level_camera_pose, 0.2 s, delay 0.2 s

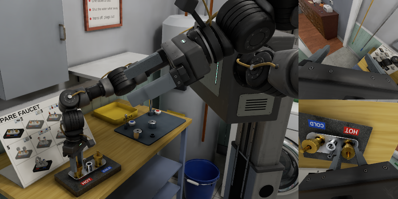R -281 681 945, 1 100 0, -30 0 -95, 39. L -23 151 445, -87 48 -9, -12 -4 99, 110. Base. Camera 758, 1 37 93, 100 -2 0
R430670486501600500470500405039 L494538361413548491488496599110 B500500500

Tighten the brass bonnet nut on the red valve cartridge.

R430670486501600500469500405054
